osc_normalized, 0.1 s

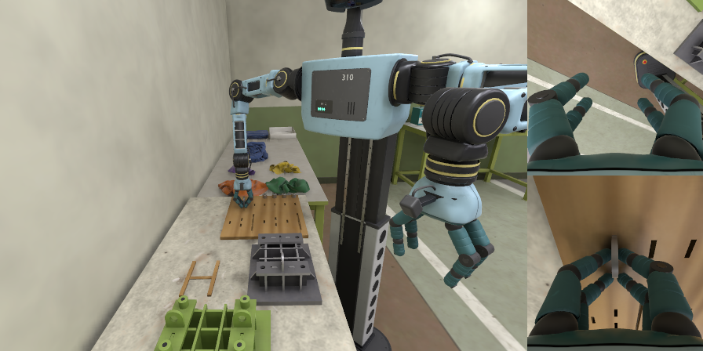R 145 -461 18, 0 0 -100, -72 69 0, 3, tips 18 -10 131, 19 10 132, -19 10 131, -19 -10 131. L 422 378 312, 0 0 -100, -24 -97 0, 63, tips 19 39 131, 19 -40 131, -19 -40 131, -19 40 131. Base. Camera 838 455 583, -63 -70 -35, -73 68 -3

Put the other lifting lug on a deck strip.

[0.000, 0.000, 0.000, 0.000, 0.000, 0.000, 0.92, 0.000, 0.000, 0.000, 0.000, 0.000, 0.000, 0.000, 0.000, 0.000, 0.000, 0.006, 0.000, 0.000, 0.000, 0.000, 0.000, 0.000, 0.000, -0.12, 0.000, 0.000, 0.000, 0.000, 0.000, 0.000, 0.000, 0.000, 0.000, 0.000, 0.000, 0.000, 0.000, 0.000, 0.000]
